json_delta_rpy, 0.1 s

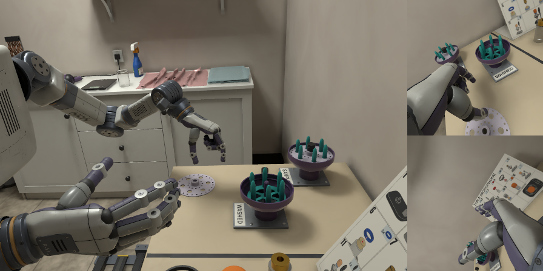R 491 -212 323, 47 87 15, 88 -47 -6, 96, tips 15 -12 123, 21 106 124, 4 106 125, -13 107 122, -28 104 102. L 549 214 111, 8 -30 -95, -99 8 -11, 42, tips 15 -7 125, 15 -86 125, 6 -43 74, -10 -40 66, -22 -39 60. Camera 628 -562 543, -10 90 -42, 99 8 -7

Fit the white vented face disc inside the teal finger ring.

{"left": {"position": {"x": -9.5, "y": 6.0, "z": -7.5}, "rotation": {"roll": 3.4, "pitch": 0.6, "yaw": -2.3}}}
